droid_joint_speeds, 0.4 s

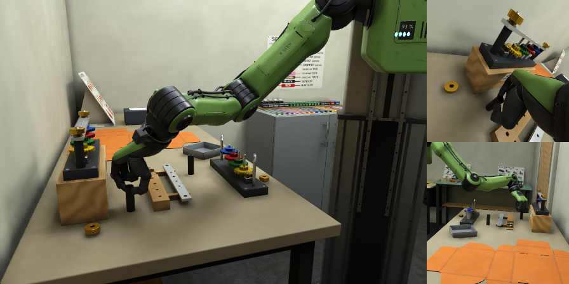R joints 16 41 79 -100 90, 436 -556 38, -1 -3 -100, -23 -97 3, 4, tips 18 32 106, 18 60 108, 7 44 68, -10 40 60. Torso joints 715. Base. Camera 967 -181 312, -92 -32 -24, -33 94 0

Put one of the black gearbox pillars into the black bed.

[0.04, 0.00, 0.08, -0.13, 0.01, 1.00, 0.000, 0.000, 0.000, 0.000, 0.000, 0.000, 0.000, 0.000, -0.009, 0.000, 0.003, -0.007, 0.000, 0.000, 0.000, 0.000]
